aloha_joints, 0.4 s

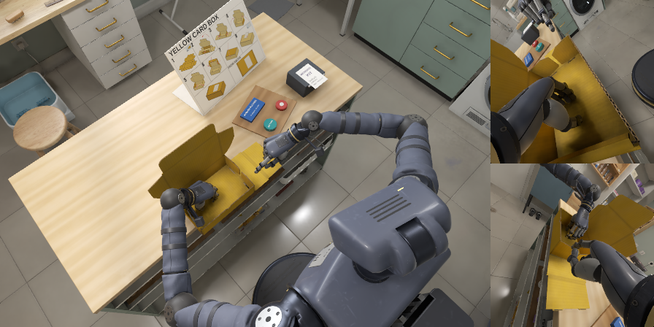R joints 44 58 -58 109 97 -45 -43, 470 -143 945, 9 24 -97, 27 93 26, 0, tips 33 78 94, 29 110 121, 5 40 64, -10 37 59, -22 37 54. L joints 41 30 -44 86 75 -77 -53, 524 113 878, 1 3 -100, -5 100 3, 36, tips 15 -21 125, 21 -72 125, 4 -73 126, -12 -73 122, -27 -75 109. Torso joints 748. Base. Camera 124 260 2025, 34 -28 -90, -66 -75 -1
[0.720, 0.520, -0.770, 1.500, 1.308, -1.352, -0.920, 0.38, 0.015, -0.021, 0.125, 0.021, -0.072, 0.125, 0.004, -0.073, 0.126, -0.012, -0.073, 0.122, -0.027, -0.075, 0.109, 0.762, 1.016, -1.010, 1.909, 1.698, -0.788, -0.744, 0.00, 0.033, 0.078, 0.094, 0.029, 0.110, 0.121, 0.005, 0.040, 0.064, -0.010, 0.037, 0.059, -0.022, 0.037, 0.054, 0.748, 0.000, 0.000, 0.000]

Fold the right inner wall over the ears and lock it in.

[0.719, 0.512, -0.783, 1.482, 1.293, -1.350, -0.922, 0.44, 0.015, -0.021, 0.125, 0.021, -0.086, 0.127, 0.004, -0.072, 0.126, -0.013, -0.073, 0.122, -0.027, -0.075, 0.109, 0.329, 1.206, -0.811, 1.981, 2.171, -0.395, -1.241, 0.00, 0.033, 0.078, 0.094, 0.029, 0.109, 0.121, 0.005, 0.040, 0.064, -0.010, 0.038, 0.059, -0.022, 0.036, 0.055, 0.747, 0.000, 0.000, 0.000]
